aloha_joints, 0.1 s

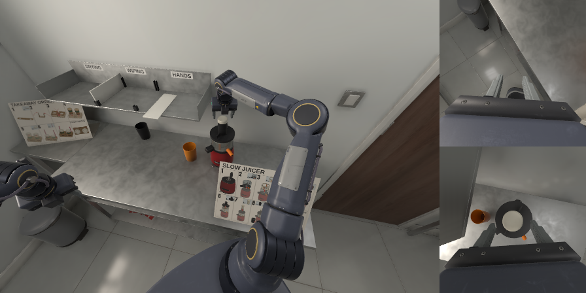R joints 35 39 52 69 117 -72 39, 617 -370 1138, 35 -15 -93, -40 -91 -1, 76. L joints 44 25 55 100 125 -59 41, 508 290 1092, 31 6 -95, 20 -98 0, 42. Torso joints 588. Base. Head -29 46. Camera 44 -39 1603, 61 -33 -72, -48 -88 0
[0.772, 0.439, 0.961, 1.751, 2.185, -1.024, 0.713, 0.38, 0.616, 0.676, 0.912, 1.200, 2.043, -1.261, 0.683, 0.69, 0.588, 0.000, 0.000, 0.000, -0.499, 0.801]

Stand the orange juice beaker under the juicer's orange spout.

[0.771, 0.439, 0.961, 1.750, 2.185, -1.025, 0.713, 0.38, 0.612, 0.658, 0.919, 1.196, 2.057, -1.282, 0.678, 0.69, 0.588, 0.000, 0.000, 0.000, -0.498, 0.801]
